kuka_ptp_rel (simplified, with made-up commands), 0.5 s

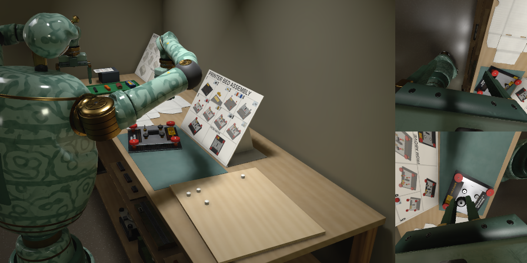R joints 115 24 -91 77 -119 120 -67, 570 -128 221, 0 0 -100, -98 18 0, 23. L joints 143 54 -118 108 149 -109 135, 463 286 239, 0 0 -100, 78 -62 0, 110. Torso joints 258. Base. Camera -611 -983 720, 78 48 -41, 52 -85 1

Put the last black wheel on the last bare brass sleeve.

R: PTP_REL {A1 -1.91, A2 -19.98, A3 1.25, A4 -18.28, A5 -1.54, A6 -0.10, A7 3.35}
R: GRIP(0.0)
L: PTP_REL {A1 0.14, A2 -0.02, A3 0.01, A4 -0.06, A5 0.15, A6 -0.12, A7 0.03}
SET_torso({t1 -0.9})
